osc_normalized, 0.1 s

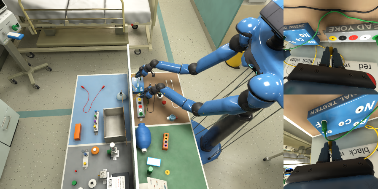R 730 -257 102, 64 6 -76, -9 100 0, 13. L 652 -53 97, 64 -5 -77, 9 100 0, 13. Base. Camera 563 759 1338, 6 -55 -83, -98 -17 4

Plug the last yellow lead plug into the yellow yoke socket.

[0.007, 0.002, -0.019, 0.000, 0.000, 0.000, 1.00, 0.006, 0.000, -0.012, 0.000, 0.000, 0.000, 1.00, 0.000, 0.000, 0.000]
